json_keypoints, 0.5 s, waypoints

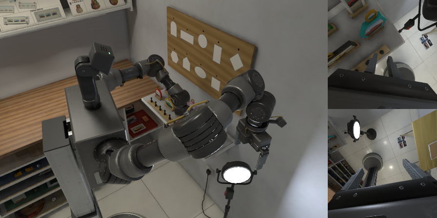R 501 -382 519, 0 0 -100, 0 -100 0, 110. L 584 130 84, 30 -23 -93, -61 -79 0, 28. Base. Camera 30 -828 1209, 27 72 -63, 93 -37 -3
{"right": {"points": [501.3, -382.3, 639.5, 501.3, -317.2, 519.5, 501.2, -447.2, 519.4]}, "left": {"points": [547.9, 157.6, 194.7, 569.5, 111.5, 83.5, 598.5, 149.4, 83.6]}, "base": [0.0, 0.0, 0.000]}

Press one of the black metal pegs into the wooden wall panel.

{"right": {"points": [501.3, -382.6, 639.4, 501.3, -317.5, 519.4, 501.2, -447.5, 519.3]}, "left": {"points": [557.3, 152.2, 163.5, 580.1, 107.7, 52.2, 606.7, 142.5, 52.3]}, "base": [0.0, 0.0, 0.001]}
